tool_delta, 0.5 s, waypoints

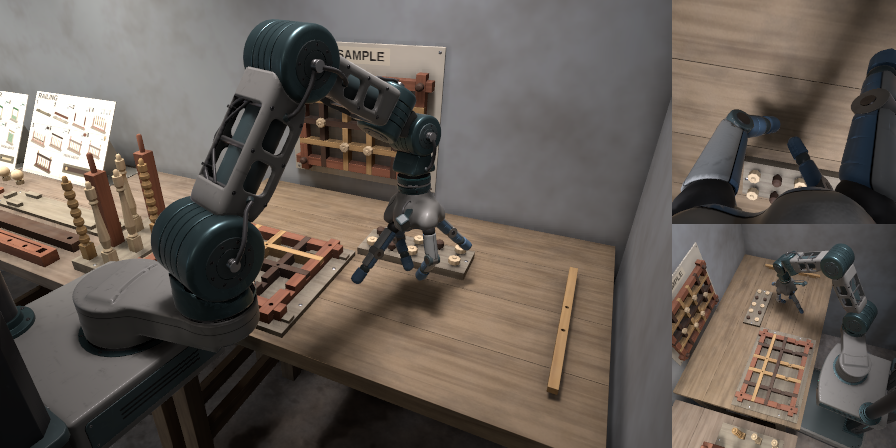R 136 531 777, 4 99 -10, -44 11 89, 22, tips 0 -20 157, 124 0 138, 0 20 157, -124 0 138. Base. Camera 1410, -1 48 87, 100 3 0

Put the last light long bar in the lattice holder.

R359358516508491445501t500500500i500500500m500499500r501500501 B500500500
